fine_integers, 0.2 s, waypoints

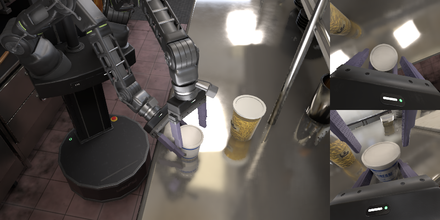R 686 105 33, 85 31 -42, 34 -94 0, 76. L 696 107 105, 21 4 -98, 18 -98 0, 98. Camera 1074 -244 728, -58 39 -72, 56 83 -1
68557,10541,3324,-24636,-4302,-15717,7587,69628,10702,10522,-30927,-2725,-3269,9827

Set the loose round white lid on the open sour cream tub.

68578,10547,3340,-24621,-4292,-15723,7432,69648,10695,10584,-30926,-2724,-3269,9828
